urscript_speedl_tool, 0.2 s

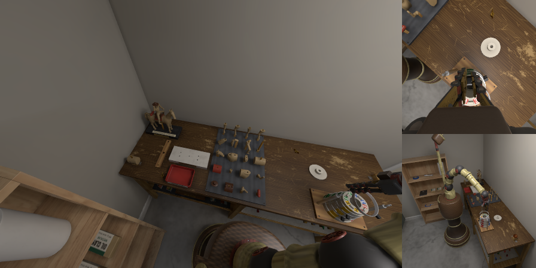R 755 726 228, -14 97 21, 85 1 52, 11. Base. Head 16 52. Camera 1767, 0 79 61, 100 1 0

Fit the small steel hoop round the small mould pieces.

speedl(in_tool([-0.006, -0.003, 0.028, 0.00, 0.00, 0.00]), a=5)
rq_move(255)
set_base([0.000, 0.000, 0.00])
set_head([0.00, 0.00])
